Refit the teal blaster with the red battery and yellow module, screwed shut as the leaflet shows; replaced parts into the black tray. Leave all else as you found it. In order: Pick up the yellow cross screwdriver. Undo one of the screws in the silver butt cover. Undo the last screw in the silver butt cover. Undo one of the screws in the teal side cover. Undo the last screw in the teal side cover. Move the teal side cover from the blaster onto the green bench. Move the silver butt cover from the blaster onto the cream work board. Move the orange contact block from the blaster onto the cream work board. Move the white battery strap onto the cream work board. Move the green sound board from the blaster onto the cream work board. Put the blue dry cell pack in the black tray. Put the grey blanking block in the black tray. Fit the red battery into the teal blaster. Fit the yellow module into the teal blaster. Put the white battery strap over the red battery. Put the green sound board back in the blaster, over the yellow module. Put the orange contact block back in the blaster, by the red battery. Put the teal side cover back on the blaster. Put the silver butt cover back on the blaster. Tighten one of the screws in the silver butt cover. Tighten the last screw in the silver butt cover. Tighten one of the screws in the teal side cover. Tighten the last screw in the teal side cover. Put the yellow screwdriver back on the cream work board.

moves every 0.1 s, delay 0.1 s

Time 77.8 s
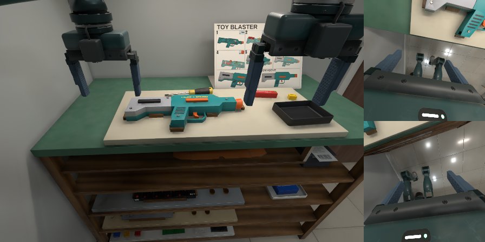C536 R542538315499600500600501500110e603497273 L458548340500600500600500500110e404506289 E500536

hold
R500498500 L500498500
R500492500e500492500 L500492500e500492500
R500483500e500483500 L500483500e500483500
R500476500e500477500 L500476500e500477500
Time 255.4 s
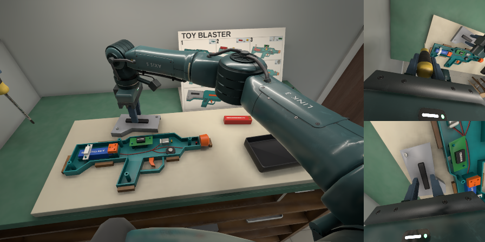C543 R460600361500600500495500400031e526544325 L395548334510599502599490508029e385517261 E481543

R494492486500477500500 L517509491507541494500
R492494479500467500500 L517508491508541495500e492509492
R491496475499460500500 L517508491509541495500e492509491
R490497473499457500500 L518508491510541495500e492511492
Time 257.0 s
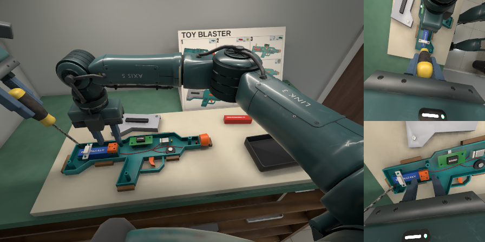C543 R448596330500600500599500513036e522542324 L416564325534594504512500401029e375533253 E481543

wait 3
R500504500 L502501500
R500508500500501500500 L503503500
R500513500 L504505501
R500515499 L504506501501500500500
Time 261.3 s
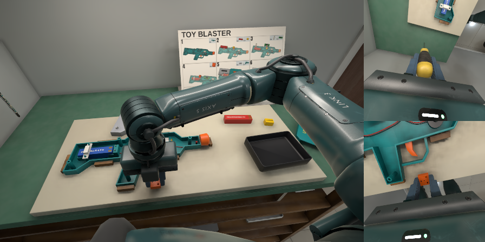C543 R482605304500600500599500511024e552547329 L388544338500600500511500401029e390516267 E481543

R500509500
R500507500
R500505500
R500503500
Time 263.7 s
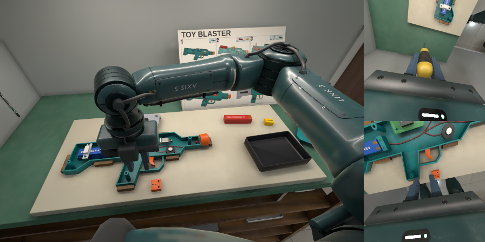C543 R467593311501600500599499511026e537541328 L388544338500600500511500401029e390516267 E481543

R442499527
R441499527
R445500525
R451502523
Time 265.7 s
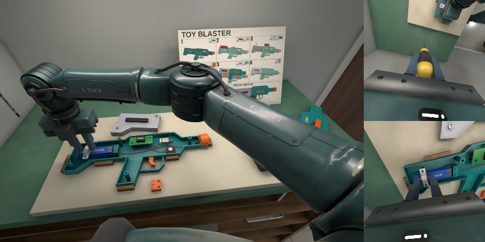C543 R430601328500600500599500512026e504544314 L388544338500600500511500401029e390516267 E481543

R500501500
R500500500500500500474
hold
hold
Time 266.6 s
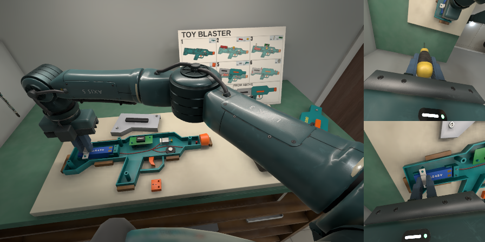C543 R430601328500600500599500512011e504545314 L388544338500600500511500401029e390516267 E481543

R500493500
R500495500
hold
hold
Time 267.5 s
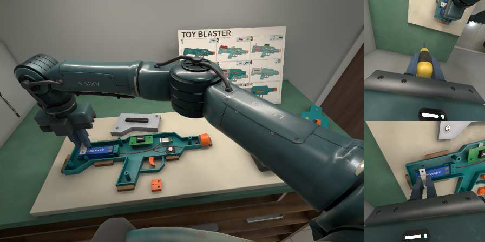C543 R430595327500600500599500512011e504541314 L388544338501600500511500401029e390516267 E481543

R511492476
R514497466
R517500461
R517502462499501500500
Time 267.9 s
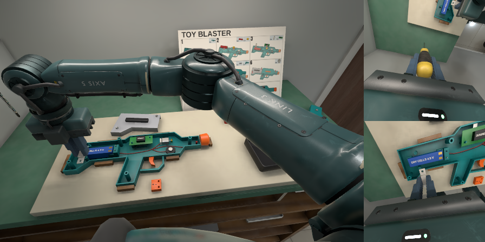C543 R435593314500600500599500512011e510540318 L388544338501600500511500401029e390516267 E481543

R513508471
R508513481
R503514491
R501513497
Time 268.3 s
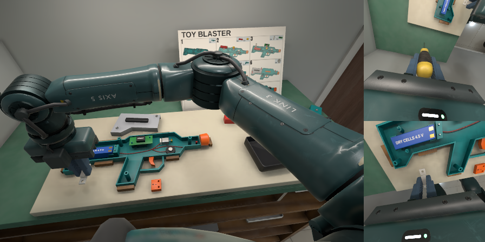C543 R439597306500600500599500511011e513543320 L388544338500600500511500401029e390516267 E481543

R500516499
R500518500
R500516500
R500512500
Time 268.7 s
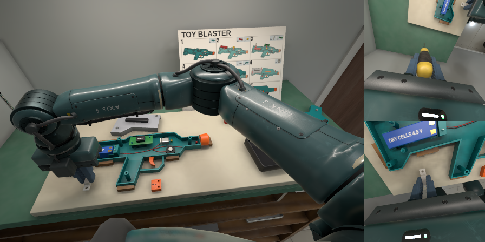C543 R439604305500600499599500511011e512546319 L388544338500600500511500401029e390516267 E481543

R500510500
R500509500
R500507500
R500505500
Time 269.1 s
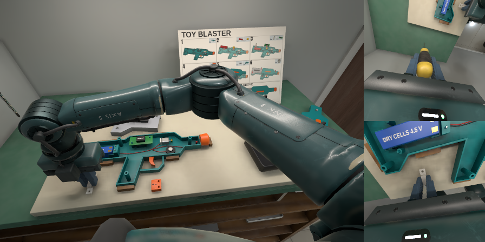C543 R439608305500600499599500511011e512548319 L388544338500600500511500401029e390516267 E481543

hold
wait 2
R500501500
R500500500500500500512
R500499500
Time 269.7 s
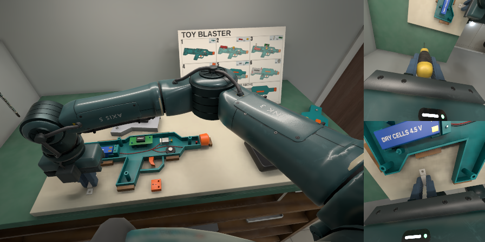C543 R439608305500600500599500511011e512548319 L388544338500600500511500401029e390516267 E481543

hold
hold
hold
R500497501
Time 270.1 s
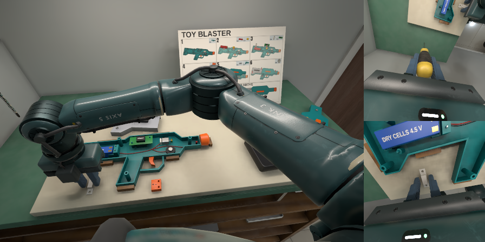C543 R439608305500600500599500511023e512548319 L388544338500600500511500401029e390516267 E481543

R500493501
R500487500
R500482500
R500478500
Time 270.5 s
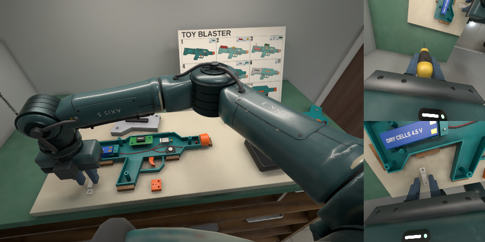C543 R439603306500600500599500511023e513546320 L388544338500600500511500401029e390516267 E481543

R501476501500501499507
R504480505500506500500
R508487510500513500500
R515493519499525500500
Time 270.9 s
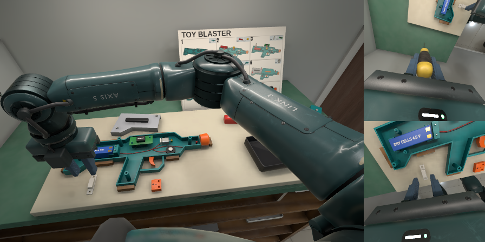C543 R441595308500600500600500502030e515541321 L388544338500600500511500401029e390516267 E481543

R522495527499536500500
R527498533500544499500
R530499535500548499500
R531500536500551499500
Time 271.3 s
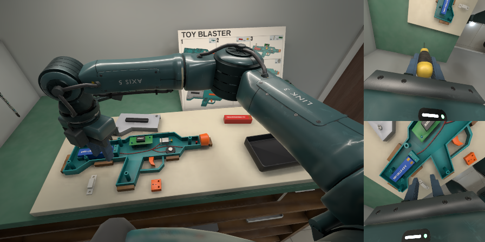C543 R452593321500600499583500444030e526541326 L388544338501600500511500401029e390516267 E481543

R530500536500550500500
R528501534500547499500
R526502531500542499500
R519506523500531499500
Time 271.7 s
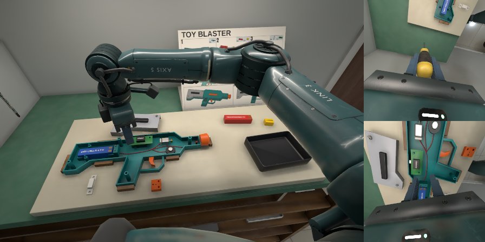C543 R462594333500600499536499407030e536541328 L388544338500600500511500401029e390516267 E481543

R512508515501520500500
R505506506501509500500
hold
hold
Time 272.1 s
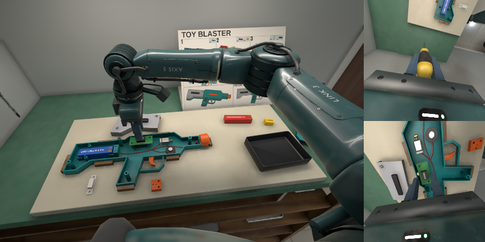C543 R467596339500600500511500401030e541542329 L388544338500600500511500401029e390516267 E481543

R500500500
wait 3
R500504500
R500508500
R500513500
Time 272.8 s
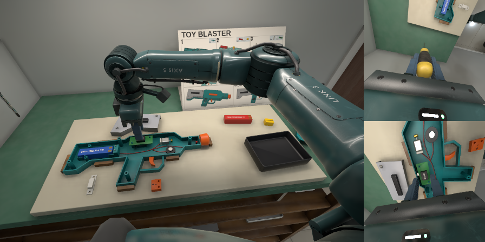C543 R467598339500600500512500401030e541543329 L388544338500600500511500401029e390516267 E481543

R499515500
R500513499
R500508500
R500504500
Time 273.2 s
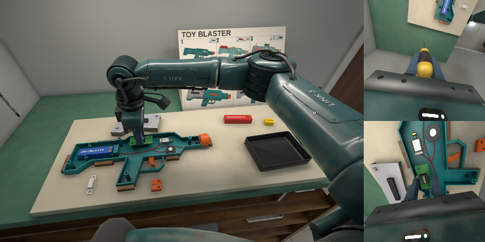C543 R467602338500600500512500401030e541545329 L388544338500600500511500401029e390516267 E481543

hold
hold
R500500500500500500470
hold
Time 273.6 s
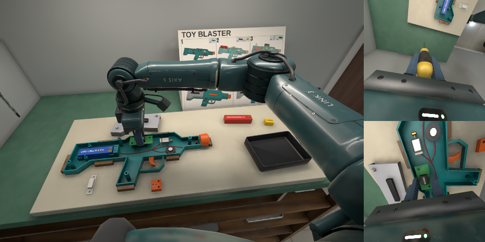C543 R467603339500600500512500401028e541546329 L388544338500600500511500401029e390516267 E481543

hold
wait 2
R500498500
R500496500
R500493500
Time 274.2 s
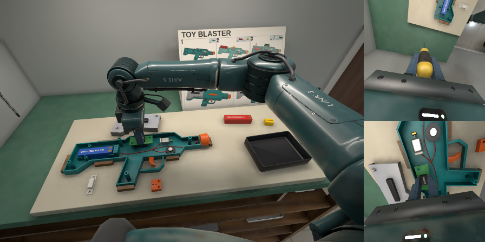C543 R467603339500600500512500401017e541545329 L388544338500600500511500401029e390516267 E481543

R501493500
R501495500
hold
hold
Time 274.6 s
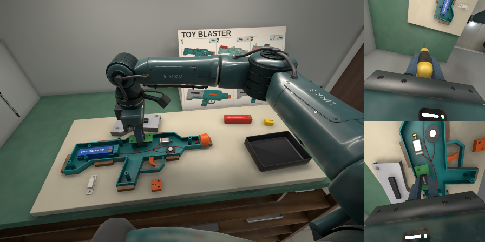C543 R467600339500600500512500401017e541544329 L388544338500600500511500401029e390516267 E481543

hold
R499494500
R500488501
R505484504
R511484509
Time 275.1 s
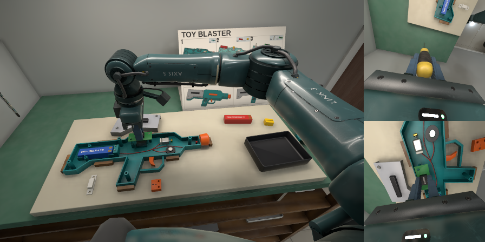C543 R467597339500600500512500401017e542542329 L388544338500600500511500401029e390516267 E481543

R520488518
R529494527
R535498532
R538500534
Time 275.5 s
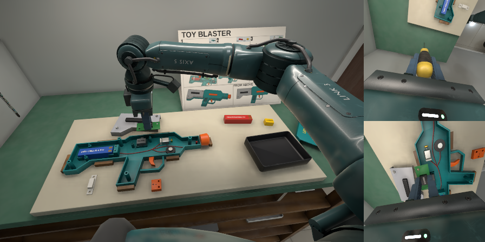C543 R477593347500600500512500401017e551541330 L388544338501600500511500401029e390516267 E481543

R537501533
R533503530
R524509521
R515514513
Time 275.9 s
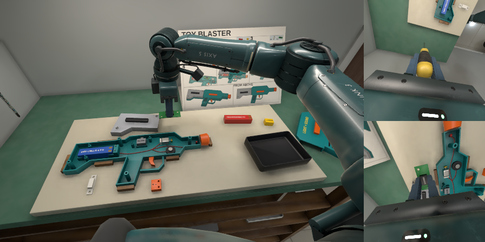C543 R490593359500600499512500401017e558541329 L388544338500600500511500401029e390516267 E481543

R507514506
R502511503
R500513500
R500517499
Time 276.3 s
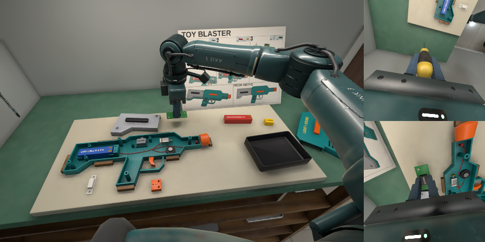C543 R494599363500600500512500401017e560544329 L388544338500600500511500401029e390516267 E481543

R500516499
R500512500
R499509500
R499509500
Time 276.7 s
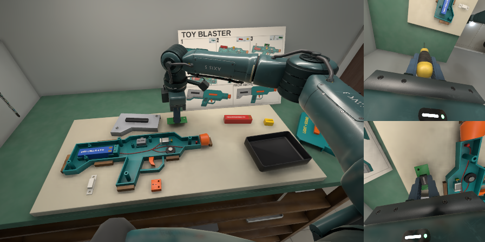C543 R494605363500600500512500401017e560547329 L388544338500600500511500401029e390516267 E481543

R500507500
R501505500
hold
R500501500
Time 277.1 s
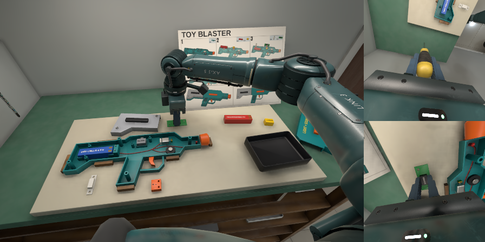C543 R494608363500600500512500401017e560548329 L388544338500600500511500401029e390516267 E481543

hold
hold
R500500500
R500501500
R500502500
hold
R500502500
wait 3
R500501500500500500510
hold
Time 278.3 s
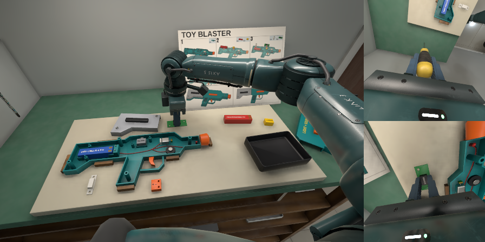C543 R494608363500600500512500401017e560548329 L388544338500600500511500401029e390516267 E481543

hold
hold
R500499500
R500496500
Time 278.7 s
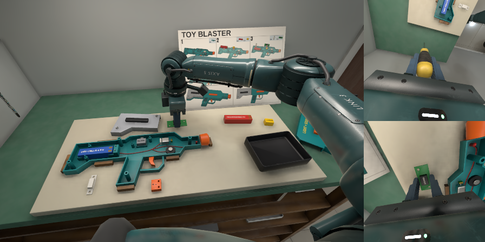C543 R494609363500600500512500401027e560548329 L388544338500600500511500401029e390516267 E481543

R500492500
R500487500
R500483500
R500478500
